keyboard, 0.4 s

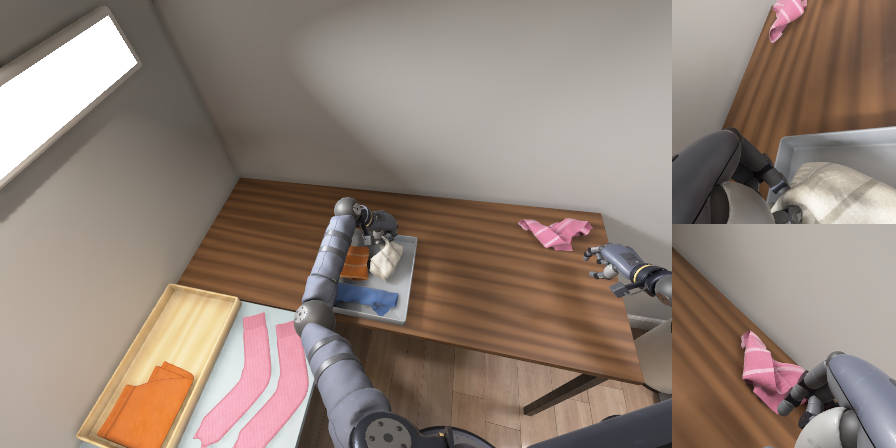R 596 889 476, -9 95 30, -7 -31 95, 17, tips 15 24 124, 15 69 125, 6 43 74, -10 40 66, -22 39 59. L 40 885 608, -1 100 1, -94 0 -34, 0, tips 16 -39 123, 16 -56 124, 7 -45 63, -10 -43 56, -22 -42 51. Base. Camera 972, -11 78 61, 99 14 0

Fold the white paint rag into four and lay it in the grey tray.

L> r10 s2
